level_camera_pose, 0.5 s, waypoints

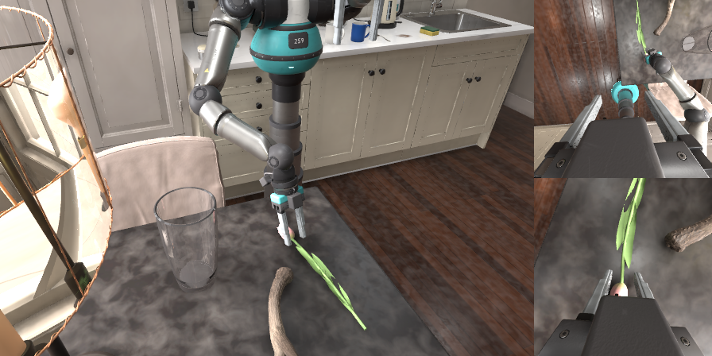R 78 717 730, 19 95 -27, -80 0 -60, 40. L 198 229 864, 0 100 0, -94 0 -34, 80. Camera 1513, 0 58 81, 100 0 0
R520679432519595473420500440040 L550557466500600500406500466080

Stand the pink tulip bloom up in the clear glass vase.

R520684432519594473419500441040
